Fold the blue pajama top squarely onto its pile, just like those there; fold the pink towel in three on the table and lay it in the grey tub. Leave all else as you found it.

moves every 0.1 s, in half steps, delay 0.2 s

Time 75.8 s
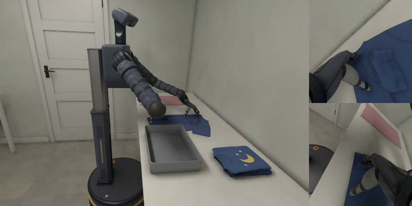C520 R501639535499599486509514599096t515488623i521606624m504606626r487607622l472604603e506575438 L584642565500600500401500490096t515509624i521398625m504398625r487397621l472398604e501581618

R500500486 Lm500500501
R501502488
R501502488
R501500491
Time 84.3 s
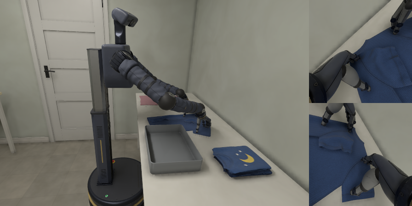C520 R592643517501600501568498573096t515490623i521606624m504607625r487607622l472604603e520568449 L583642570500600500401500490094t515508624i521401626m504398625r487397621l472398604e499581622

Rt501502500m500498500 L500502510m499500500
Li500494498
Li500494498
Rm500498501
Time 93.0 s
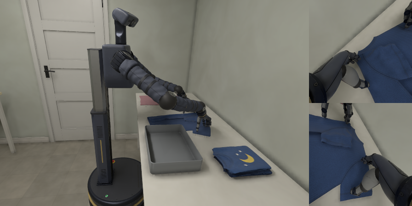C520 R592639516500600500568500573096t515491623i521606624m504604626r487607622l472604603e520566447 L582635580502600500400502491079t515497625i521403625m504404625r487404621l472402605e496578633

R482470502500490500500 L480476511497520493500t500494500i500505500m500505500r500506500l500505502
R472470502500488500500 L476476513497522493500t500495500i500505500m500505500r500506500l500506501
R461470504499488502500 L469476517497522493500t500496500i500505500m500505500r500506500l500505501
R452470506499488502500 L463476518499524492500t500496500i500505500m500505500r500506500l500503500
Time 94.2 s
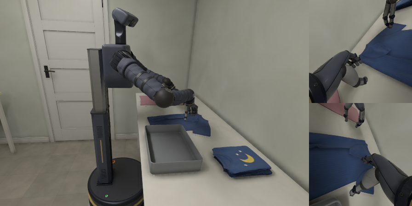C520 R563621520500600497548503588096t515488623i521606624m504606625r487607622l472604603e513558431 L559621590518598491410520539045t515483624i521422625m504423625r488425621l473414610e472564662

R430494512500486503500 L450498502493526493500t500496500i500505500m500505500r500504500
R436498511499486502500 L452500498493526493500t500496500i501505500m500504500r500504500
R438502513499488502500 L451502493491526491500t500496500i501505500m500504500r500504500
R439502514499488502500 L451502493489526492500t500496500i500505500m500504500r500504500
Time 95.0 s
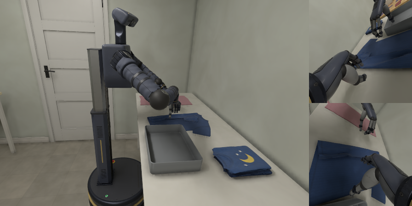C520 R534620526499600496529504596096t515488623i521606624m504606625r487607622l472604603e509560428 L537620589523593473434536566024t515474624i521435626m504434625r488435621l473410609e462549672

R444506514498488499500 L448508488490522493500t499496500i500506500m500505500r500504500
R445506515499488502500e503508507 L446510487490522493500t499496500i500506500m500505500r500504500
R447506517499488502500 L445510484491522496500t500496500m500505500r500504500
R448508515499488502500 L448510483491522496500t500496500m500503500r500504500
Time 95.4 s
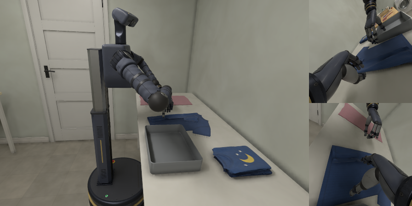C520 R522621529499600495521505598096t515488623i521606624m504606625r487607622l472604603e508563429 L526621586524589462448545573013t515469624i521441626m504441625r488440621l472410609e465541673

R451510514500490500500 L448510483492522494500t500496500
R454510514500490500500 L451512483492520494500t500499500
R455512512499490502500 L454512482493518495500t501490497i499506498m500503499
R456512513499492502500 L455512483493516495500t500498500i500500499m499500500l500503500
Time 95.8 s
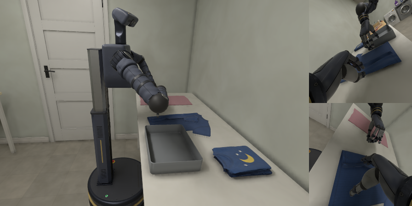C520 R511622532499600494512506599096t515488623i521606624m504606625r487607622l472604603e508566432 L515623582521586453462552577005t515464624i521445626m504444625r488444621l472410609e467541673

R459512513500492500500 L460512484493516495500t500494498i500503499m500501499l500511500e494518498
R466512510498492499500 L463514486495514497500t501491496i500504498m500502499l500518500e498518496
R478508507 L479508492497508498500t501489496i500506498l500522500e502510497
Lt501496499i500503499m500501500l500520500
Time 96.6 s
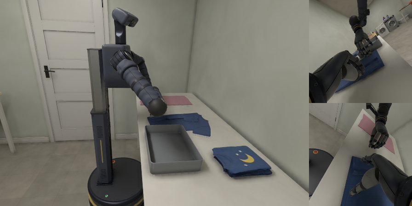C520 R501626535500600493505507600096t515488623i521606624m504606625r487607622l472604603e507571435 L504626578517582445476557578000t515459623i521446625m504446624r488444621l472441609e467544672

R502500497t500508501i500488501m500492500r500492500l500494503 L499500494
R506502492502500501500t500511501i500485501m500488500r500488500l500491505 L502500487502502501500
R508502489t500512501i500487500m500488500r500489500l500490505 L504500481503502502500
R510502485503500500500t500512500i500489500m500488500r500489500l500489503 L503500478504502501500
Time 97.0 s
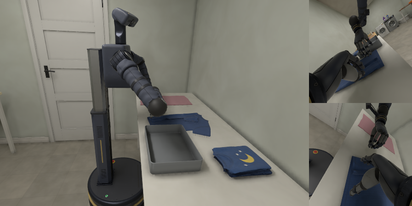C520 R501626535500600493505507600092t515493624i521598626m504601625r487602622l473599605e507571434 L504626577517582445476557578003t515462624i521445626m504444625r488444621l472442609e468545672

R509504484t500512500i500488500m500488500r500489500l500489502 L500500476504502501500
R509506484t500512500i500488500m500488500r500489500l500488501 L501500474504504501500
R508506486503500500500t500512500i500488500m500488500r500489500 L502502472506504502500
R510506485t500510500i500495500m500488500r500488500l500492499 L505502472506502502500
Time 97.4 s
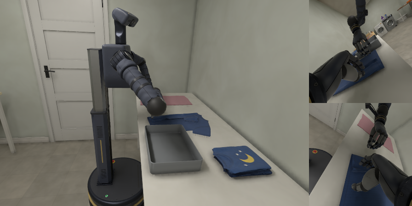C520 R503626532500600494505506600060t515508624i521582625m504585625r488587622l473584610e505568431 L504626572515584447477555580003t515462624i521445626m504444625r488444621l472442609e471546670

R510508482t500509500i500495500m500495500r500490500l500498499 L503502471504502501500
R510508482503500500500t500502500m500495500r500495500l500497500 L502502472504502501500
R509508484t500503500r500497500l500498500 L502504472506502502500
R508510486502500501500t500505499i500497499 L503506471506504502500
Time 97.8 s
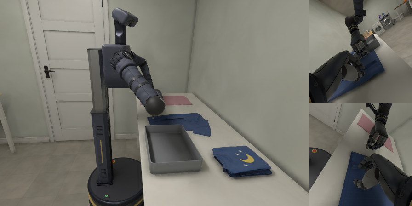C520 R505628529500600496505504600038t515520625i521573625m504574625r488574622l473576609e503566427 L505627567513586451478551583003t515462624i521445626m504444625r488444621l472442609e474549668

R510512485503500500500t500502500i500499500 L503506471506504502500
R509512487 L505506472506502502500
R506512487503500500500 L504506473506502502500
R506512487i500501500 L501508474507504500500
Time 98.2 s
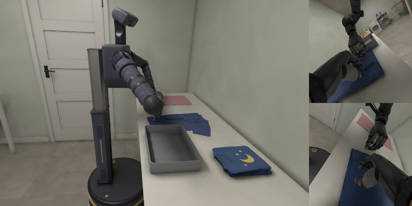C520 R507630525500600498505502600033t515523624i521570625m504571625r488572622l473574609e501564424 L506628561511588454479547586003t515462624i521445626m504444625r488444621l472442609e479552665

R505512489502500501500 L504508473
R504512491502500501500 L504510473504502501500
R504514491 L503512475
R506514492 L503514475
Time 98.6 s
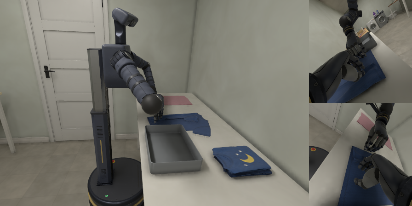C520 R508633523500600499505501600034t515522625i521571625m504571625r488572622l473574609e500563423 L506630555509590458481543588003t515462624i521445626m504444625r488444621l472442609e483556661

R505514493 L502518477
R505516493 L504520481
R503518492 L503522482
R502516494 L501520484
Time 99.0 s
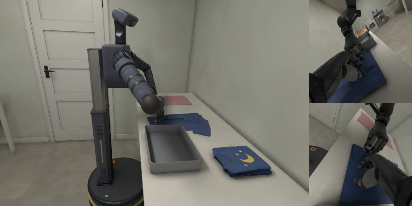C520 R509636521500600499505501600034t515522625i521571625m504571625r488572622l473574609e500563422 L507634550509591459481542589003t515462624i521445626m504444625r488444621l472442609e484561658

R501516496 L501520488
R502516497 L500518493
R501514498 L501520496
R501512498 L501518496
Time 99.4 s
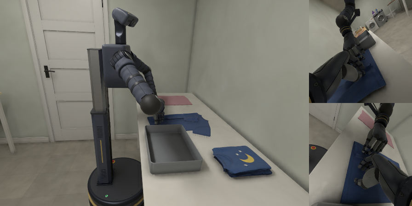C520 R510639520500600499505501600034t515522625i521571625m504571625r488572622l473574609e499564423 L507638547509591459481542589003t515462624i521445626m504444625r488444621l472442609e484566655

R501510498 L501514498
hold
hold
R500500500
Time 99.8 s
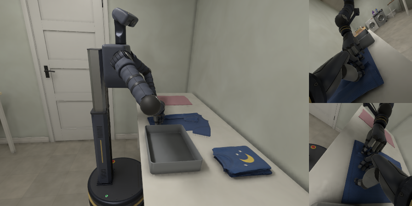C520 R510642520500600499505501600034t515522625i521571625m504571625r488572622l473574609e499564423 L507641546509591459481542589003t515462624i521445626m504444625r488444621l472442609e484567654

hold
hold
Lt500501501
L497500500
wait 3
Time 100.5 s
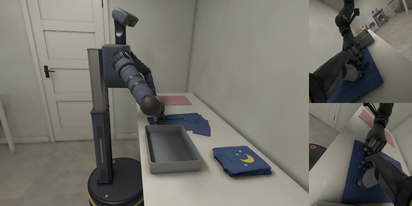C520 R510642520500600499505501600034t515522625i521571625m504571625r488572622l473574609e499564423 L507641546509591459481542589002t515461625i521445626m504444625r488444621l472442609e484567654

R500502500
R500504500
R500508500 Lt500502500
R500508500
R498508499
R500508500500500500500m500501500
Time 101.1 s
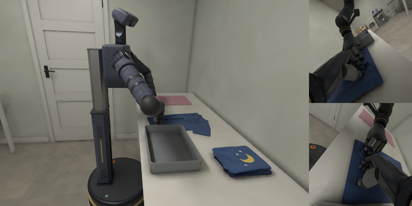C520 R510643520500600500505500600034t515522625i521571625m504571625r488572622l473574609e499565423 L507641546509591459481542589002t515461624i521445626m504444625r488444621l472442609e484567654

hold
Rt500501500 Lt501502501
hold
Rt500502500m500502501
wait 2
Ri499501501 L499502504
R500506497 L499502509
L498502510
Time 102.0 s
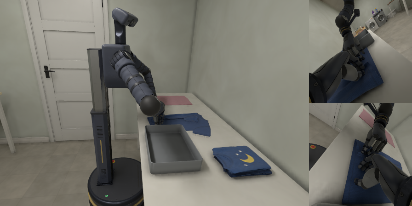C520 R510643520500600500505500600034t515522625i521571625m504571625r488572622l473574609e499565423 L507641546509591459481542589003t515462625i521445626m504444625r488444621l472442609e484567654

Rt500502499 L499500512
Ri500501500 L498500513t500503500
L497500515t500504500
Ri501501500 L497500515
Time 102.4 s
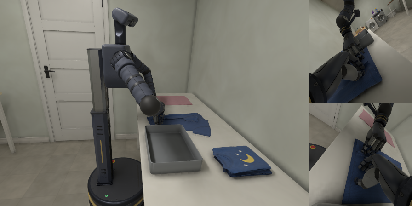C520 R510643520500600500505500600033t515523624i520571626m504571625r488572622l473574609e499565423 L507641549509591459481542589002t516461624i521445626m504444625r488444621l472442609e483566656

Rt500499500 L497500515
R500508500 L497500515
Rm499501500 L499502516t500502501
R500508497i500502500 L497502518
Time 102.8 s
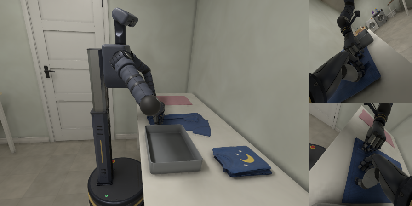C520 R510643520500600500505500600032t515524624i521571625m504571625r488572622l473574609e499565423 L506641552509591459481542589003t515463624i521445626m504444625r488444621l472442609e482564657

Rt500499501 L497502518
L496500517t499503501
Rm500501501 L497500515t499503501
L497502515
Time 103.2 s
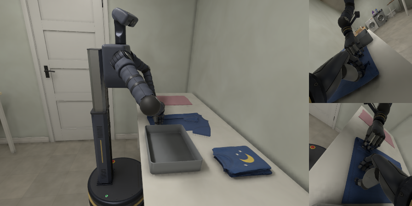C520 R510643520500600501505499600033t515523624i521571625m503571625r488572622l473574609e499565423 L505641555509591459481542589003t516462624i521445626m504444625r488444621l472442609e481561659

Rt500498501 L499502516
Rm501501501 L500502514
L498500513
Rt500497500 L498500510
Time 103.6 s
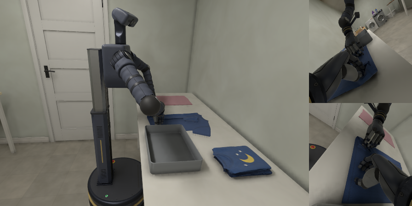C520 R510643520500600500505500600033t515524625i521572625m504571625r488572622l473574609e499565423 L504641559509591459481542589003t515462624i521445626m504444625r488444621l472442609e481559661

Ri500500501m500501500 L499502509
L500502507
Rt500497500
L500500500
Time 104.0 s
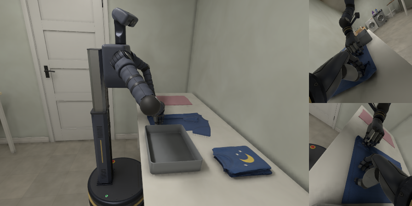C520 R510643520500600500505500600034t515523624i521572626m504571625r488572622l473574609e499565423 L504641561509591459481542589002t515462624i521445626m504444625r488444621l472442609e480558662

hold
Ri500500499
R498510499 L500502503500502500500t500503501
R498508503499502502500 L500502507
R495508507499504502500 L502502511500502500500
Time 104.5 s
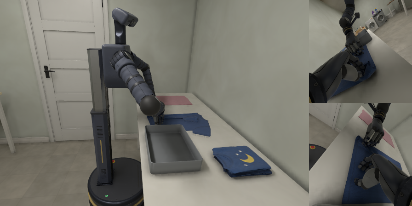C520 R510643520500600500505500600035t515521624i521571625m504571625r488572622l473574609e499565423 L504641561509591459481542589003t515462624i521445626m504444625r488444621l472442609e480558662

R493508510500504500500t501503500i500499500m500499500r500495500l500495500 L501500513500504500500t500504501
R492508511500504500500t501509499i500497500m500498500 L501500513
R492508511500504500500t502513497i500495499m500497499 L501500513500504500500
R494508513500504500500t502512498r500498500l500498500 L500502514499504502500
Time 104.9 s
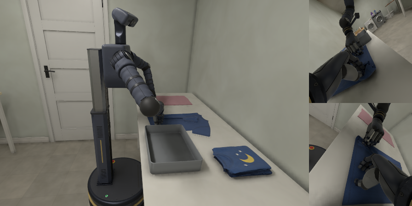C520 R509643522500600500508500600033t514522624i521570625m504570625r488568622l473570609e498567424 L504641563508591458483542589002t515462624i521445626m504444625r488444621l472442609e482555662

R494506513500504500500t501505499i500498500m500499500r500498500l500498500 L502502514500504500500t500504501
R494504513500504500500t500498501i500501501l500498500 L501502513502504501500
R492504511499504502500r500498500l500498500 L500502514502504501500
R492504511499504502500t500496501r500498500l500498500 L501500513500504500500
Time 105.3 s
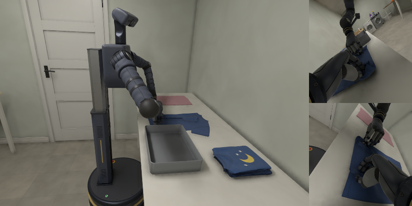C520 R508643525500600501510499599020t516532622i521565624m504567624r488565622l473568609e497570426 L504641566507591458486542590002t515462624i521445626m504444625r488444621l472442609e484553662

R495504511498504499500t500497501m500500501l500498500 L501500513500504500500
R496506509498504499500 L500502510500504500500
R495506507t500498501i500502501r500499500 L500502510
R497506505499502502500
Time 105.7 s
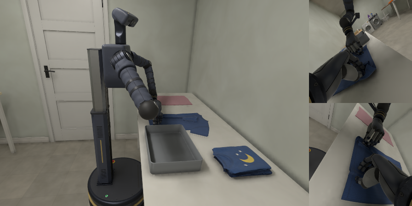C520 R507643527501600500513500599024t515527624i521566625m504567625r488564622l473565609e497572427 L504641569505591458489542590003t515462625i521445626m504444625r488444621l472442609e485550662

hold
Ri500501500r500499500l500499500
R498506499500500500500
R498504499 L500498500
R500488497 L500480500
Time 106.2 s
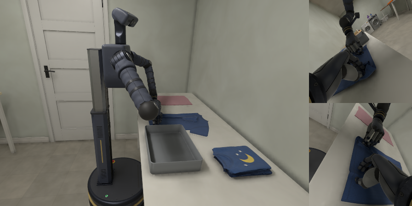C520 R506643528500600500514500599026t514526624i521567625m504567625r488562622l472564609e497573428 L504641569505591458489542590003t515462625i521445626m504444625r488444621l472442609e485550662

R501470498 L500462500
R500458500 L501456498t500500499
R500458500t500496500i500504500m500504500r500509500l500510500 L500462497500496500500t500498499
R503462500500506500500 L498470496503490502500t500497499
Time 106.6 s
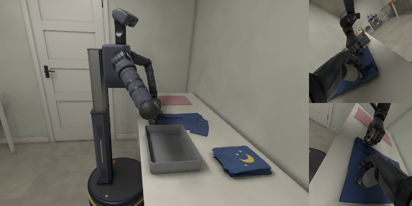C520 R506637528500600500514500599026t515526624i521568625m504567625r488562622l472564609e497571426 L504635570505591458489542590006t515465625i521445626m504444625r488444621l472442609e485545664

R507466497500512500500r500508500 L500478493505484503500
R516468491500514500500l500502500 L502480487506480502500
R525468486500516500500 L500482483506478502500
R537468479500518500500 L502484480508478503500
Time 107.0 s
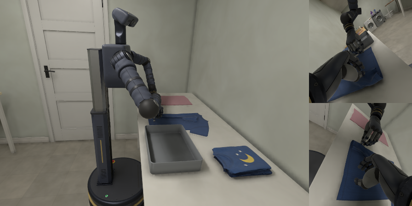C520 R508630527500600500521500598034t515523624i521571625m504571625r488572622l472574609e497569425 L504630568508592462478539590003t515462624i521445626m504444625r488444621l472442609e478545667

R547468474500518500500 L503486475508476503500
R557470471500520500500 L505488472508476503500
R562474467500520500500 L505488472508474503500e446570487
R568476465500520500500 L505490469506474502500e457570477
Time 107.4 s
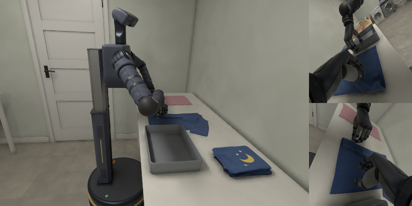C520 R518623522500600500534500594034t515522624i521571625m504571625r488572622l472574609e497564421 L505627563511594469462533587003t515462624i521445626m504444625r488444621l472442609e467556668

R571478464500520500500 L505492469508474503500e469568471
R573482466500522500500 L506492467508474503500e482564466
R571488469500522500500 L506494467508472503500e490560462
R566492473500522500500 L505496469507472505500e495558458
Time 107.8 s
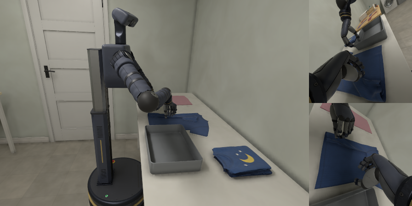C520 R532618514500600500548500588034t515522624i521571625m504571625r488572622l472574609e497558418 L506625557514596477445527579003t515462624i521445626m504444625r488444621l472442609e461571662

R562496475500522500500 L506498470505474506500
R559498478498524499500 L505498472505474506500
R560498481498526499500 L505496472505474506500
R560498481500526500500 L503496471504474508500
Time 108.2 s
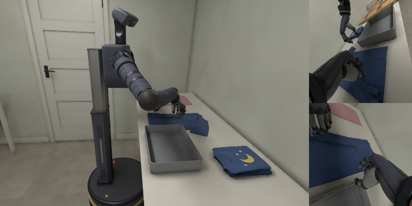C520 R546617509500600500562500578034t515522624i521571625m504571625r488572622l472574609e498556418 L507624551514598484429521568003t515462624i521445626m504444625r488444621l472442609e460582653

R558498480500526500500 L503498471504474508500
R560498481500524500500e515500510 L505498469505474506500
R559498482498524499500e518500513 L503498471505474506500
R557498484498524499500 L505498472504476508500
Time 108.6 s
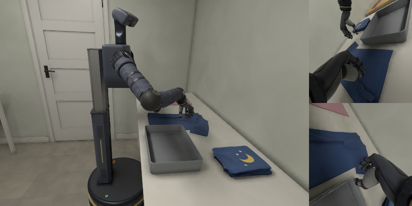C520 R559617505499600500576500565034t515522624i521571625m504571625r488572622l472574609e500557420 L508624545511599490417515553003t515462624i521445626m504444625r488444621l472442609e461593640

R556498486501522498500 L505498472504476508500
R555498487501522498500 L504498473505478506500
R554498486500522500500 L502498472505478506500
R552498488498520499500 L504500473504478505500
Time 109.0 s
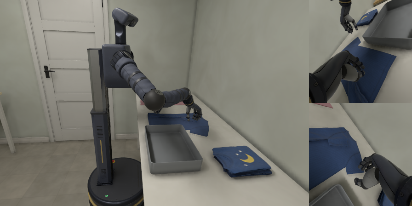C520 R571616501500600500586500552034t515522624i521571625m504571625r488572622l472574609e504558423 L509623539507600494408508538003t515462624i521445626m504444625r488444621l472442609e462600627

R548498490498518499500 L504500476504480505500e509516445
R546500490500518500500 L503500478504482505500e511512449
R545498492501518498500 L503498478504482505500
R542500493500516497500 L502500480504484505500
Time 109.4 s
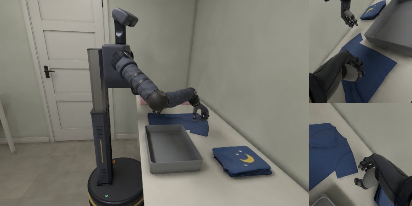C520 R582616499499600500592501539034t515522624i521571625m504571625r488572622l472574609e508560427 L509623534503600498403503524003t515462624i521445626m504444625r488444621l472442609e463604614

R535500495498514499500 L501500481502486504500
R519500497 L501500488500492503500
R507498500500502500500
hold
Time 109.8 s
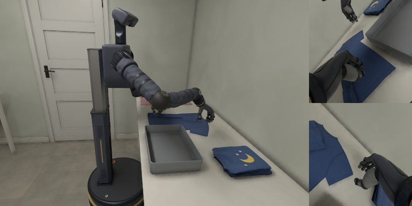C520 R589616497500600500595500530034t515522624i521571625m504571625r488572622l472574609e511561431 L510623530500600500401500514003t515462624i521445626m504444625r488444621l472442609e464605606

hold
Li500499500
Lt500505502i500492502m500503498
Lt499520503i498476503m501512485r501509492l502504498
Lt500537502i498461501m502516466r502519473l507517486
